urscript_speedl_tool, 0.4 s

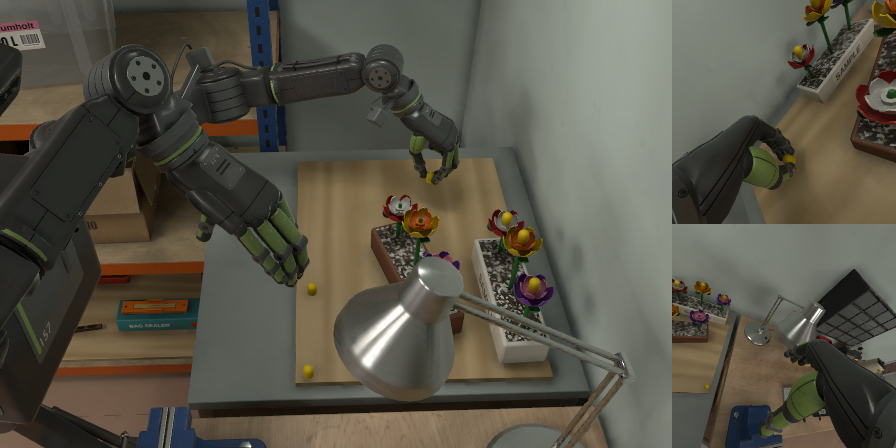R -94 603 576, 0 100 0, 93 0 -37, 96, tips 15 -12 123, 21 106 124, 4 106 125, -13 107 122, -28 104 102. L 174 906 1052, 0 100 0, -95 0 31, 8, tips 15 -34 124, 24 -57 125, 6 -57 126, -10 -43 56, -22 -42 51. Base. Camera 998, 0 70 71, 100 0 0

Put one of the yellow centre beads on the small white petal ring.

speedl(in_tool([0.000, 0.000, 0.000, 0.00, 0.00, 0.00]), a=5) # right
rq_move(0) # right
set_thumb([0.000, 0.000, 0.000]) # right
set_index([0.000, 0.000, 0.000]) # right
set_middle([0.000, 0.000, 0.000]) # right
set_ring([0.000, 0.000, 0.000]) # right
set_little([0.000, 0.000, 0.000]) # right
speedl(in_tool([0.176, 0.028, -0.148, 0.03, -0.01, 0.30]), a=5) # left
rq_move(255) # left
set_thumb([0.000, -0.004, -0.002]) # left
set_index([0.000, 0.000, 0.000]) # left
set_middle([0.000, 0.000, 0.000]) # left
set_ring([0.000, 0.000, 0.000]) # left
set_little([0.000, 0.000, 0.000]) # left
set_base([0.000, 0.000, 0.000])
